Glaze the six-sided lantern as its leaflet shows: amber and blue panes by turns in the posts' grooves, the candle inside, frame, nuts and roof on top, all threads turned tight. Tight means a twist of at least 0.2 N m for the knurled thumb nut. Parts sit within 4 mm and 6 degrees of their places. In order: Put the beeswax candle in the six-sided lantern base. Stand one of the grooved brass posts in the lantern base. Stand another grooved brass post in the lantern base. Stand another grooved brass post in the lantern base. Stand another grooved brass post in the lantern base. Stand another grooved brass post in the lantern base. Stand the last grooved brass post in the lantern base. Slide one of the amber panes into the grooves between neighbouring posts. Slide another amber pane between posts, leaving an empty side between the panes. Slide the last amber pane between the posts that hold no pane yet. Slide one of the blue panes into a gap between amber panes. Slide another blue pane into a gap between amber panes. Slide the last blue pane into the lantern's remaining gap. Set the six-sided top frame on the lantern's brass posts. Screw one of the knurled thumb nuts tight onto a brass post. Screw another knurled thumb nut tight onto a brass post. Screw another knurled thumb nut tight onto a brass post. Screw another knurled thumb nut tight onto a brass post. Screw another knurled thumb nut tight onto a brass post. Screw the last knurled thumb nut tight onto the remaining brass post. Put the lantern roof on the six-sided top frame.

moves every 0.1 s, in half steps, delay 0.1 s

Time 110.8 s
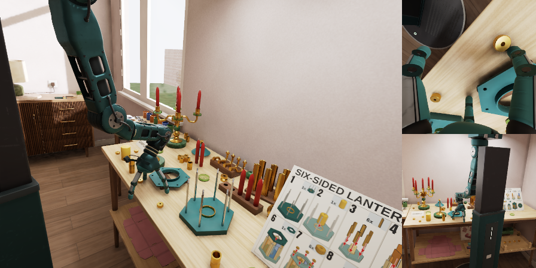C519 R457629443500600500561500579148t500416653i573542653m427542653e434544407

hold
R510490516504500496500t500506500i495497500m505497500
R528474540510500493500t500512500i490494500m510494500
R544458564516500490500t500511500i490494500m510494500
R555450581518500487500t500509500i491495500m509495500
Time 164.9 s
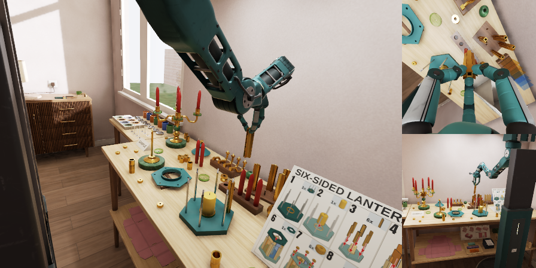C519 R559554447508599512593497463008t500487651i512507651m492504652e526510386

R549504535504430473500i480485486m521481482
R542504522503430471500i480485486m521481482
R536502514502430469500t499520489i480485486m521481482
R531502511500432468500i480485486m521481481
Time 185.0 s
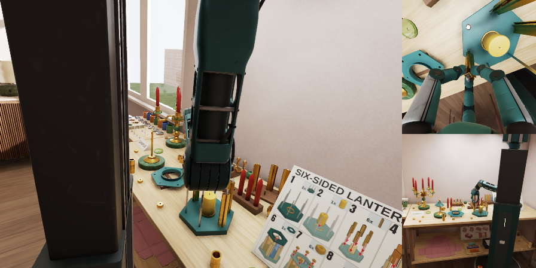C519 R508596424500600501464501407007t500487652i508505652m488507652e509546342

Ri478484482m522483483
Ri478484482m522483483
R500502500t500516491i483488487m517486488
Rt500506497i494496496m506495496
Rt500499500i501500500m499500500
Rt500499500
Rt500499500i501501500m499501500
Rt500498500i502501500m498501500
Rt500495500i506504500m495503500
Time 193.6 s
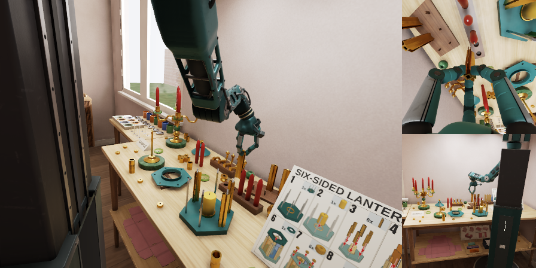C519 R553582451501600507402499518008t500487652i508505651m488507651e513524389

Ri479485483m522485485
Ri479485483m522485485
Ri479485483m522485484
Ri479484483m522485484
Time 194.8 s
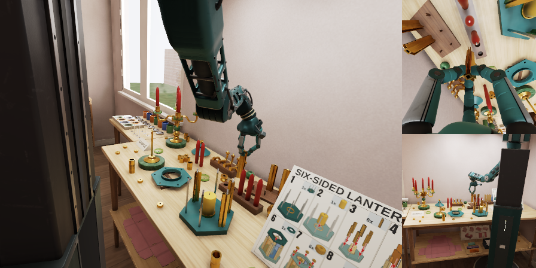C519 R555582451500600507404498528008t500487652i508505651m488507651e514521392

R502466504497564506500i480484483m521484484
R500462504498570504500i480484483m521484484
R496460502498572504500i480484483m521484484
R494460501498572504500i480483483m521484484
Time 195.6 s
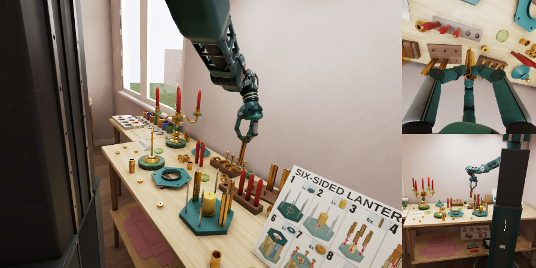C519 R556565457503599513471488595008t500487652i508505651m488507651e524496407

R519448558532564499500i480483483m521483484
R503484532526566506500i480483484m521483485
R493510513521568512500i480483484m520483485
R493512513521568514500i480483483m520483484
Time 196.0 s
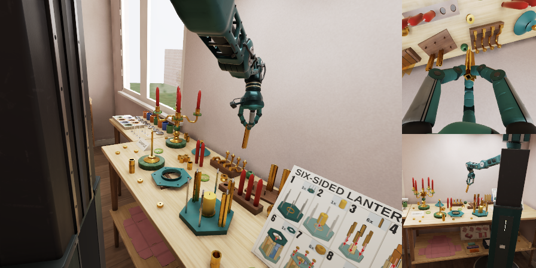C519 R559558467512595529518469593008t500487652i508505651m488507651e527492407

R494500522523568514500t500521487i480483483m520483484
R492490523525566516500i480483483m520483484
R486486519522566520500i480483484m520483485
R477484510518566524500t500521488i480483483m520483485
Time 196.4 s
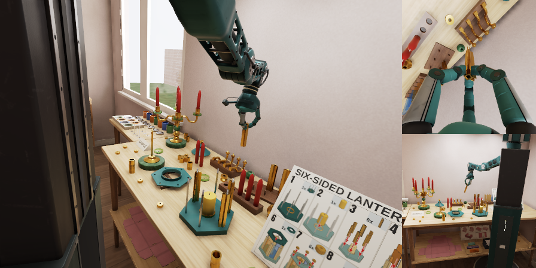C519 R557558472518591537563460567008t500487652i508505651m488507651e527500403

R470482501513566529500i480483483m520483485
R463484490507566533500i480483483m520483485
R456486478503564536500i481483484m520483485
R449490465496562538500i481483483m520483485
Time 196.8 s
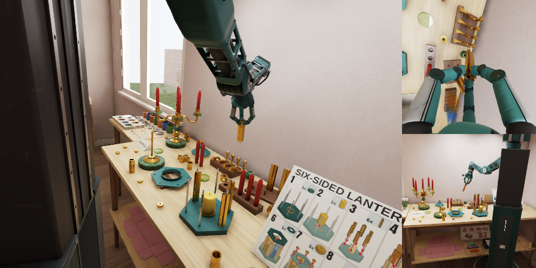C519 R550554472516592535593474525008t500487652i508505651m488507651e526509398

R448490451492562537500i481483483m520483485
R448492435487562535500i481483483m520483485
R449496419481564532500i481483483m520483485
R452500409477564526500i481483483m520483485
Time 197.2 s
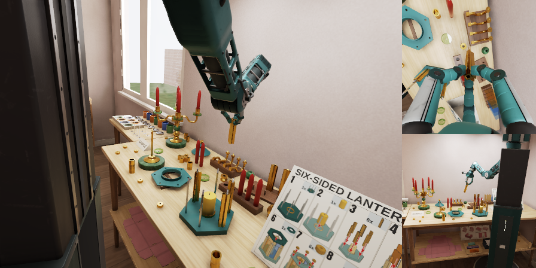C519 R539552460505597523598500481008t500487652i508505651m488507651e522521388

R455504405474566518500i481483483m520483485
R459506408473568509500i481483484m519483485
R458506416477564506500i481483484m519483485
R451504425486552503500t500521487i481483484m519483485
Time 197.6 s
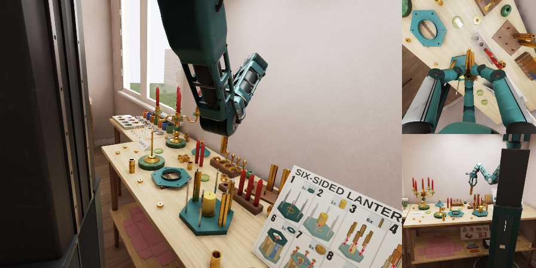C519 R529553440500600505577503436008t500487652i508505651m488507651e514533376

R441500428494536501500i481483484m519483485
R425498421502518500500i481483484m519483485
R416500414504506500500i481483484m519483485
R414504411504502500500i482483484m519483485
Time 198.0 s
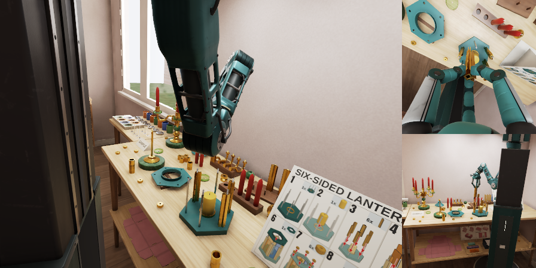C519 R515554423500600502561502421008t500487652i508505651m488507651e503541361

R427510419500500502500i482482484m519483485
R454520439494498501500i482482484m519483485
R480522462492496499500i482482484m519483485
R496514484i482482484m519483485
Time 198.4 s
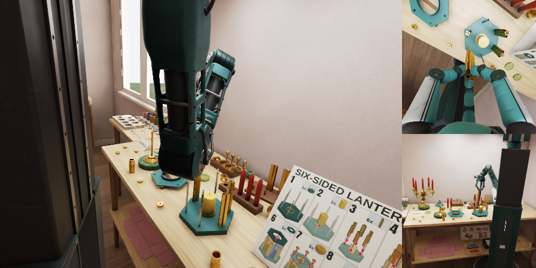C519 R502557408500600502561501421008t500487652i508505651m488507651e496545348

R500504498i482482484m519483485
Ri482482484m519483486
Ri482482484m519483486
R498498500498500502500i482482484m519483486
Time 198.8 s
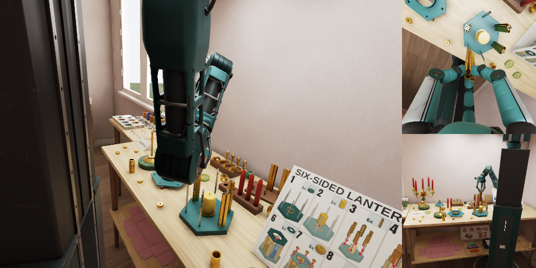C519 R502558407500600500562500421008t500487652i508505651m488507651e496545348

R498498500496498504500i482482484m519483485
R496500502493498505500i482482484m519483485
R496500504493498505500i482482484m518483486
R496500504495498506500i482482484m518483486
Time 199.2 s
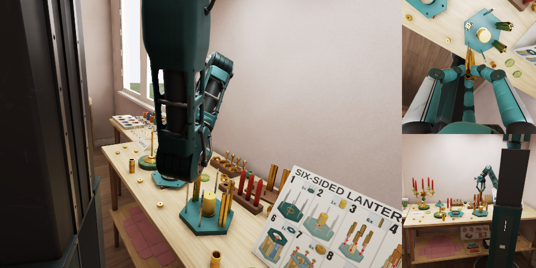C519 R501558407497600497563499422008t500487652i508505651m487507651e497545350

Ri482482484m518483486
Ri482482484m518483486
Ri482482484m518483486
Ri483482485m518483486
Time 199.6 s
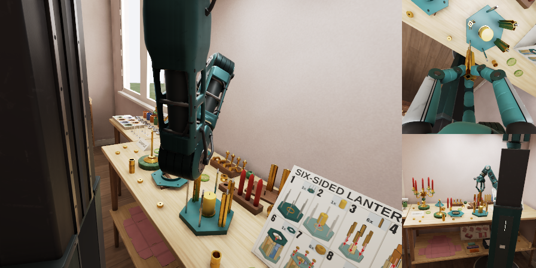C519 R501558407495600495563499422008t500487652i508505651m487507651e497545351

R500502500i483482485m518483486
R500508498i483482485m518483486
R500516498i483482485m518483486
R500520498i483482485m518483486
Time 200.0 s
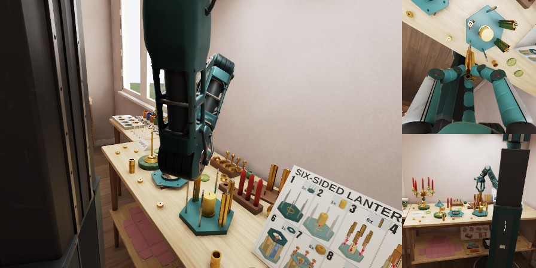C519 R501559407495600495563499423008t500487652i508505651m487507651e496545349

R500522498i483482485m518483486
R500522500i483482485m518482486
R500522500i483482485m518482486
R500522500i483482485m518482486
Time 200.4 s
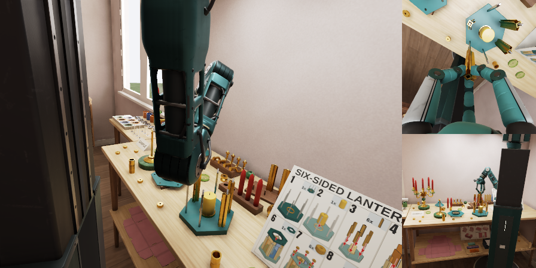C519 R501564407495600495563499422008t500487652i508505651m487507651e495545346

R500528500i483482485m518482486
R500538500i483482485m518482486
R500552498i483482485m517482486
R500562500i483482485m517482486
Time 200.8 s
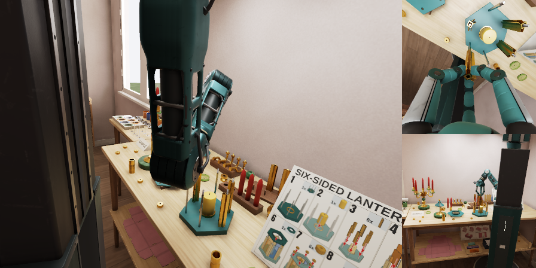C519 R501571407495600495563499423008t500487652i508505651m487507651e493546341

R500568500i483482485m517482486
R500568500i483482485m517482486
R500568500i483482485m517482486
R500564500i483482485m517482486
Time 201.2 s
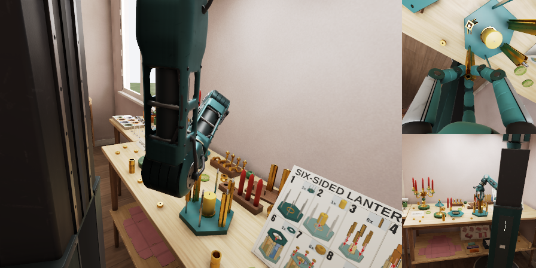C519 R501586407495600495563499422008t500487652i508505651m487507651e491546336

R500556500i484482485m517482486
R500538500i484482485m517482486
R500520500i484482485m517482486
R500508500i484481485m517482486
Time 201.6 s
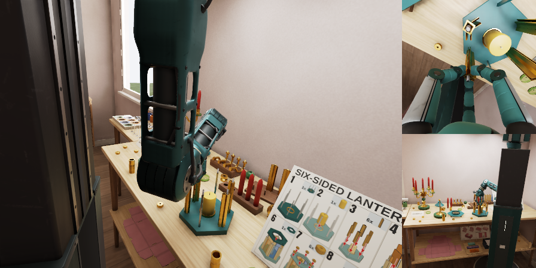C519 R501596407495600495563499422008t500487652i508505651m487507651e491546334

Ri484481485m517482486
Ri484481485m517482487
Ri484481485m517482487
Rt500513493i489490492m511490493
Rt500502499i498498499m502498499
Rt500499500i501500500m499500500
Rt500499500i501501500m499501500
Rt500499500i501501500m499501500
Rt500498499i502501499m498501499
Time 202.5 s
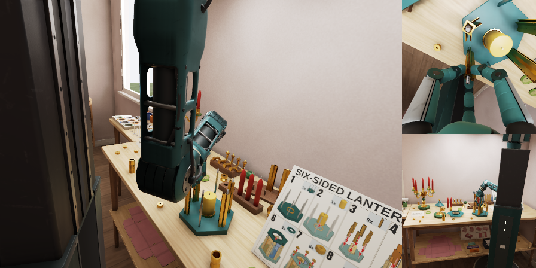C519 R501597407495600495563499422013t500485652i510506652m485509652e491546334

Rt500492500i509505500m493504500
Rt500486500i515509500m488507500
Ri513507501m490506501
Rt500494500m495503501
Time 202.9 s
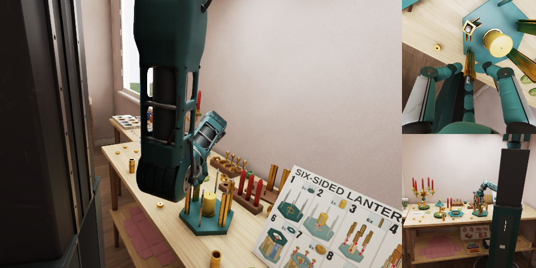C519 R501597407495600495563499422038t500472652i522513652m476514652e491546334

hold
hold
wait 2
R500472500
R500442500
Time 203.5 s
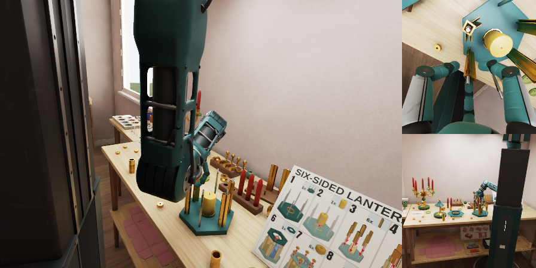C519 R500597407495600495563499422042t500471652i525514652m474515652e491546335

R500418500
R500408500
R500418500
R500440500
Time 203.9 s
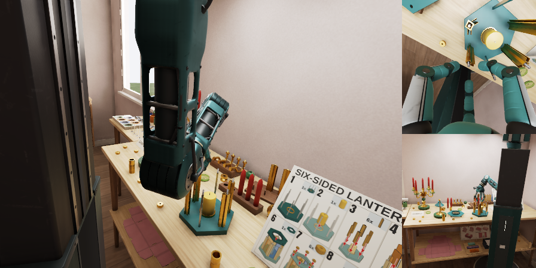C519 R500579407496600496563500422042t500471652i525514652m474515652e492546339

R500468502
hold
R500498500
hold
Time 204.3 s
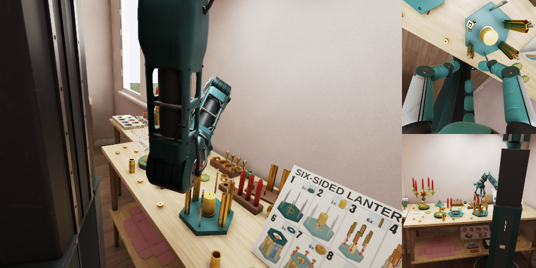C519 R500573407495600495563499422042t500471652i525514652m474515652e493546341

B501500500
B510500500
B524500500
B537500500
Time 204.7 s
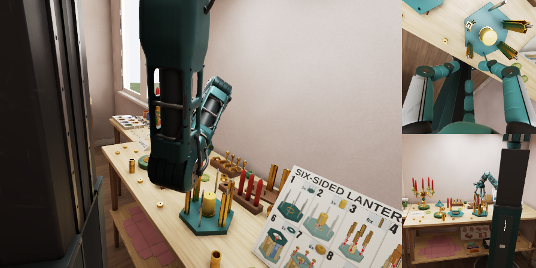C519 R503573407496600496563499423042t500471652i525514652m474515652e498546342

B541500499
B535500499
B520500499
hold
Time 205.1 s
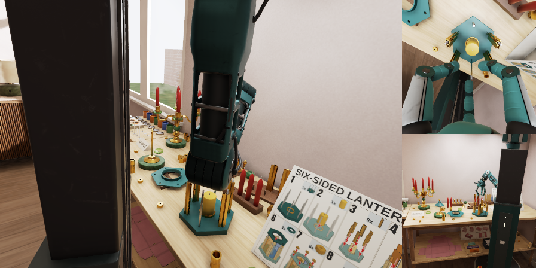C519 R521573411494600495563500422042t500471652i525514652m474515652e511546345

hold
hold
hold
hold
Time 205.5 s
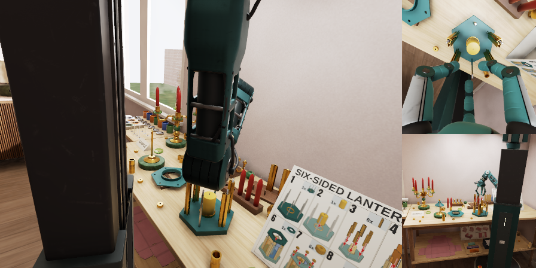C519 R517573410496600495563499422042t500471652i525514652m474515652e511546345

hold
hold
hold
hold
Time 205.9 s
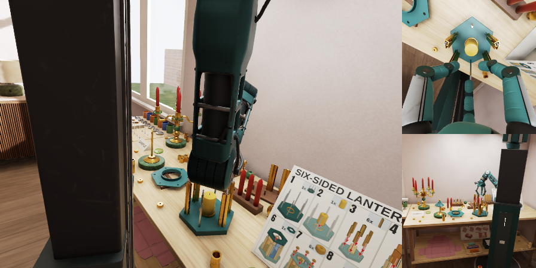C519 R519573411495600495563499422042t500471652i525514652m474515652e511546345

R498506500
R504520500e500518500
R504536500e500536500
R502548500e500544498
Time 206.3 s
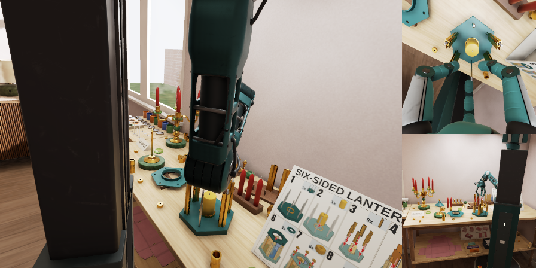C519 R519577411495600495563499422042t500471652i525514652m474515652e511550345

R498548500e498542498
R498546500e498542498
R500542500e500542500
R502540500e500542500
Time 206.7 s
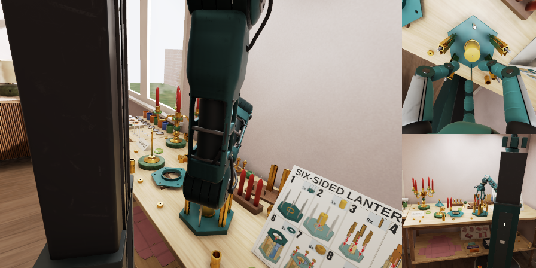C519 R518587411495600495563499422042t500471652i525514652m474515652e511559344

R502540500e500542500
R500538500e500542502
R498528500e501542506
R498512500
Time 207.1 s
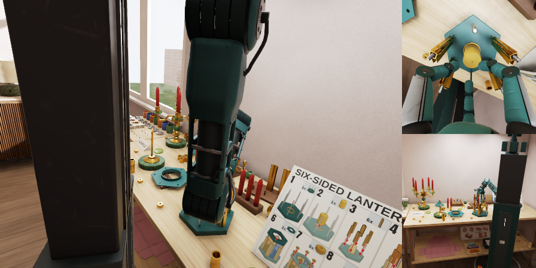C519 R518595411495600495563499422042t500471652i525514652m474515652e511568345

hold
hold
hold
hold
R508476505502502498500
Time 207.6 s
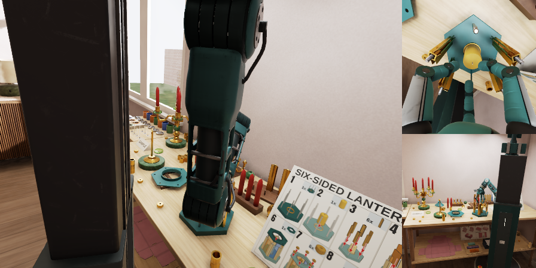C519 R518595411495600495563499422042t500471652i525514652m474515652e511568345

R519450512502506498500
R546440528502510496500
R572446543505512494500
R591464555505512494500
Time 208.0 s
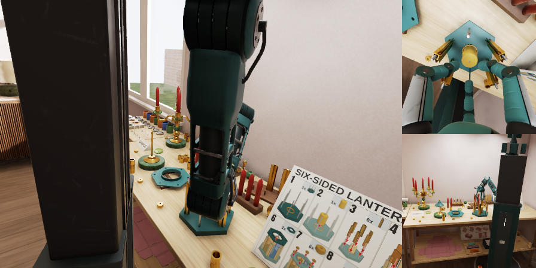C519 R525585415497600498559500419042t500471652i525514652m474515652e517567356

R599478560505512494500
R599490560505512494500
R599496560505512494500
R599500560507512495500
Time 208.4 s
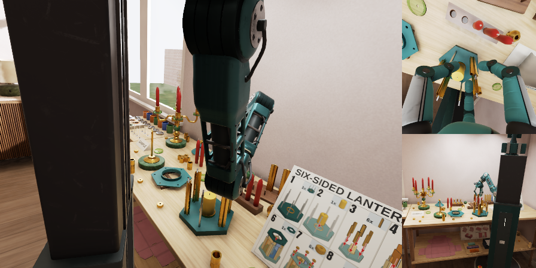C519 R546581428500600501551501414042t500471652i525514652m474515652e528562368

R601500560507512495500
R601500560507512495500
R599502560507512495500
R599504560509512495500
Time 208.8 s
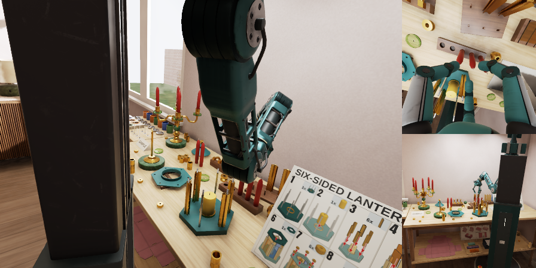C519 R568581440503600504544503410042t500471652i525514652m474515652e539554377

R599508560509512493500
R595516557507510493500
R585526552507510495500
R555536535506508497500
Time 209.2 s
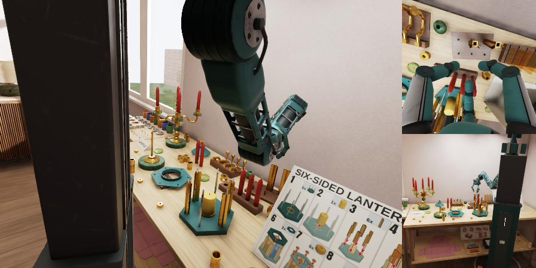C519 R588584453507599508536505407042t500471652i525514652m474515652e549544385

R525540516
R506528503
R500510500
hold
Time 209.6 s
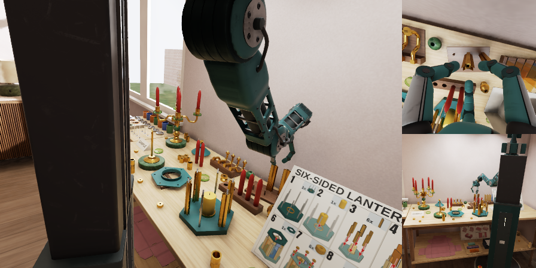C519 R594590456508599510534507406042t500471652i525514652m474515652e551542386

hold
R496518502
R494534501500502498500
R496540500
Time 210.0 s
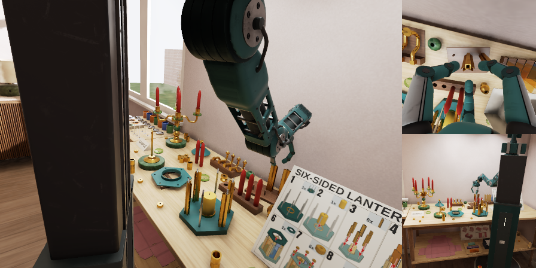C519 R593592457509599510534507406042t500471652i525514652m474515652e550543385

R498536500
R500522500
hold
hold
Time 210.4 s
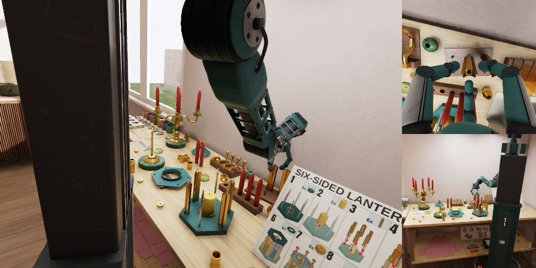C519 R593599457510599510533506406042t500471652i525514652m474515652e549544385

hold
Rt500504500i496498500m504497500
hold
Rt500504500i496498500m504497500
Rt500504500i496498500m504497500
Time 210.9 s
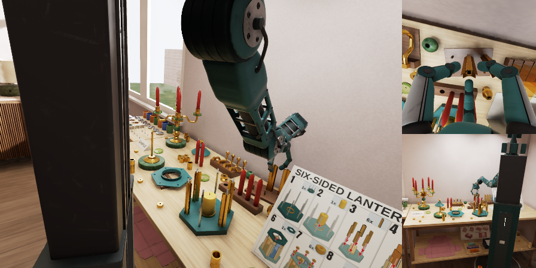C519 R593598457510599510533507406035t500474652i522513652m478513653e549544385

Rt500504500i496498500m504497500
Rt500504500i496498500m504497500
Rt500504500i496498500m505497500
Rt500504500i496498500m505497500
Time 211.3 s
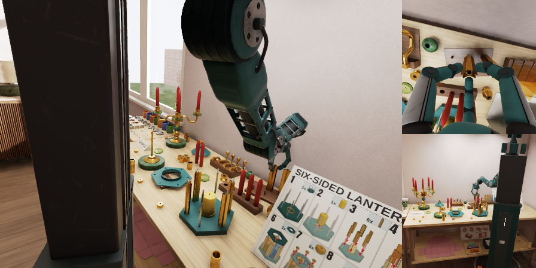C519 R593598457510599510533507406024t500479652i518510652m482510653e549544385

Rt500504500i496498500m505497500
Rt500504500i496498500m505497500
Rt500504501i496497500m505497500
Rt500504501i495497500m505497500
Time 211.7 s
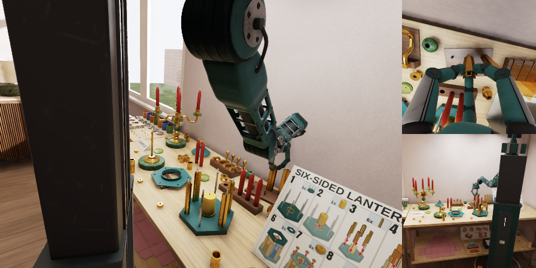C519 R593598457510599510533507406014t500484652i514508653m488507653e549544385

Rt500499500i500500499m505497500
Rt500505497i494496496m506497496
Rt500514493i483490490m515491490
Rt500521488i475485483m523487482
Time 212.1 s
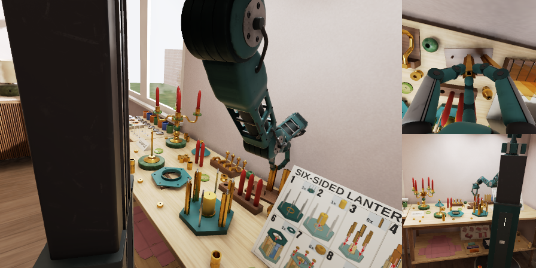C519 R593599456510599510533507406010t500485653i513508652m491505653e549544385

R500492500t500522487i473484481m525486480
R500480500t500521488
R500470500m524486481
R500466500
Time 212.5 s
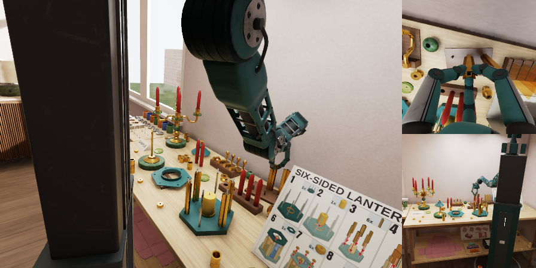C519 R593596457510599510533507406008t500487652i512507652m492505652e549544385

R500464500
R500458500
R500446500
R500430500
